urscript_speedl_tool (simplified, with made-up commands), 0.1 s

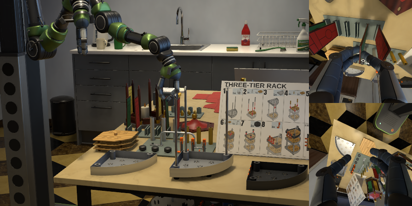R -275 224 1879, 0 100 0, -22 0 98, 45, tips 0 -31 145, 12 31 147, -12 31 147. L 41 467 2109, -19 96 -20, 96 14 -26, 0, tips 0 8 144, 12 -7 146, -12 -7 146. Base. Camera 639, -1 22 97, 100 2 0

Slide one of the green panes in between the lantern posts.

right: speedl(in_tool([0.000, 0.000, 0.000, 0.00, 0.00, 0.00]), a=5)
right: rq_move(164)
right: set_thumb([0.000, 0.000, 0.000])
right: set_index([0.000, 0.000, 0.000])
right: set_middle([0.000, 0.000, 0.000])
left: speedl(in_tool([-0.034, -0.020, -0.135, 0.00, 0.00, 0.00]), a=5)
left: rq_move(255)
left: set_thumb([0.000, 0.000, 0.000])
left: set_index([0.000, 0.000, 0.000])
left: set_middle([0.000, 0.000, 0.000])
set_base([0.000, 0.000, 0.00])
